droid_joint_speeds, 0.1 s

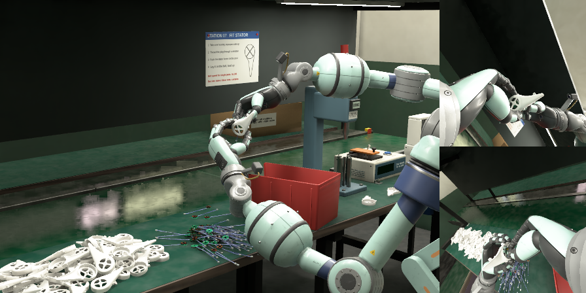R joints 99 -3 -87 59 -80 44 -107, 603 264 273, -32 75 -58, 95 22 -24, 0, tips 15 39 123, 17 53 124, 7 45 63, -10 43 56. L joints 17 22 8 97 137 -32 -17, 597 283 265, 32 -87 38, -75 -48 -46, 33, tips 15 -19 124, 23 -68 126, 6 -67 126, -10 -43 56. Torso joints 276. Camera -509 1371 539, 72 -67 -20, -68 -73 0

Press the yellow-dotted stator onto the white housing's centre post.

[0.00, 0.00, 0.00, 0.00, 0.00, 0.00, 0.00, 1.00, 0.000, 0.000, 0.000, 0.000, 0.000, 0.000, 0.000, 0.000, 0.000, 0.000, 0.000, 0.000, 0.00, 0.00, 0.00, 0.00, 0.00, 0.00, 0.00, 0.81, -0.016, -0.018, -0.010, 0.007, 0.014, -0.009, 0.000, 0.017, -0.013, 0.000, 0.000, 0.000, 0.000]
